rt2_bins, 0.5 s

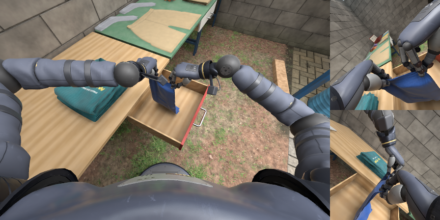R 489 -38 954, 13 35 -93, 31 87 37, 0, tips 15 38 125, 23 49 125, 6 49 126, -10 43 56, -22 42 51. L 538 52 962, 29 -9 -95, -91 27 -31, 0, tips 16 -42 126, 27 -50 126, 6 -51 127, -10 -43 56, -22 -42 51. Base. Head 0 60. Camera 117 0 1382, 50 0 -87, 0 -100 0

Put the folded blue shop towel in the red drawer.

0 121 132 123 128 128 128 255 128 128 128 128 128 128 128 128 128 128 128 128 128 128 128 121 132 123 128 128 128 255 128 128 128 128 128 128 128 128 128 128 128 128 128 128 128 128 128 128 128 128
